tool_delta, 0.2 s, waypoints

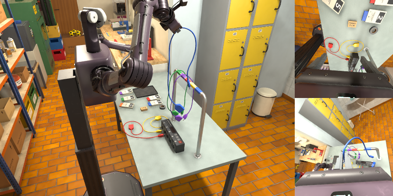R 137 249 1023, 43 58 69, 45 52 -72, 5. L -102 806 1529, 11 93 -35, 95 0 30, 110. Base. Camera 1873, -2 53 85, 100 3 0

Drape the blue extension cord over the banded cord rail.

R500500500500500500495 L500500500 B500500500
